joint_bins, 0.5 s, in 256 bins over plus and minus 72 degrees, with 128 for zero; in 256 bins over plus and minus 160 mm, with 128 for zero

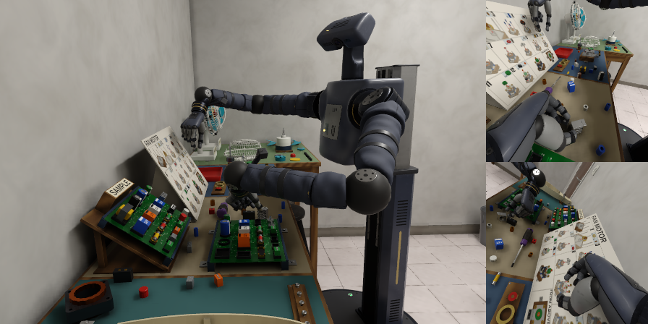R joints 89 54 -79 90 105 -66 -26, 580 -219 192, 0 0 -100, 50 87 0, 16, tips 15 25 124, 15 68 125, 6 44 74, -10 40 66, -21 39 60. L joints 48 49 -58 100 111 -70 -17, 414 118 47, -56 -26 -79, -43 90 0, 13, tips 15 -27 125, 15 -66 125, 6 -44 74, -10 -40 66, -21 -39 59. Torso joints 634. Base. Camera 594 1065 401, -15 -97 -21, -99 16 -3

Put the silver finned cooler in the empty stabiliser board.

128 128 128 128 128 128 128 43 128 128 128 128 128 128 128 128 128 128 128 128 128 128 128 124 129 127 133 125 133 129 2 128 122 128 128 134 128 128 128 128 128 128 128 128 128 128 128 128 128 128
